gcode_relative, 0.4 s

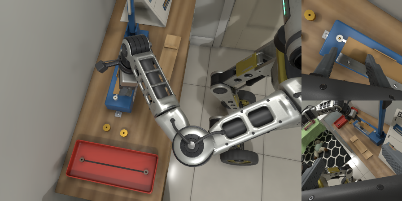R 303 -308 406, 33 79 -52, 83 -50 -23, 110. L 535 132 97, 33 6 -94, 19 -98 1, 54. Base. Camera 351 489 847, 10 -38 -92, -99 -11 -6

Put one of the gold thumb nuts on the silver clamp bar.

T2 G91 G1 X33.6 Y91.7 Z-3.0 A-2.8 B12.7 C19.0 S54.4
